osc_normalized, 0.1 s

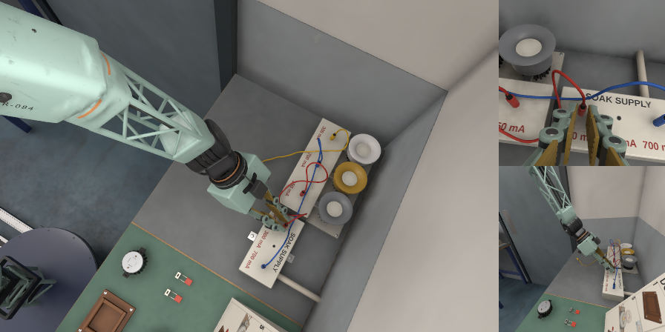R 632 -728 77, 0 -63 -77, -100 -1 0, 16. Base. Camera 443 -705 969, 30 13 -94, 51 -86 4

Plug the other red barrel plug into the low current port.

[-0.002, 0.002, 0.002, 0.000, 0.000, 0.000, 0.74, 0.000, 0.000, 0.000]
